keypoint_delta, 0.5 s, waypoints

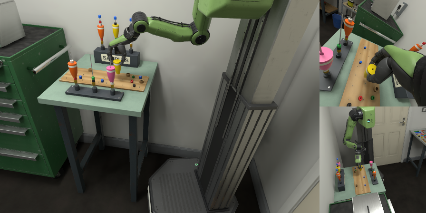R -175 437 944, -3 100 -5, -92 -1 38, 31, tips 15 24 124, 23 70 125, 6 70 125, -10 41 61. Base. Camera 548, 4 59 81, 100 -7 0

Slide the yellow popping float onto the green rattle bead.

R438400441492500507516500489t500504499i500498500m500498499r500500499 B500500500
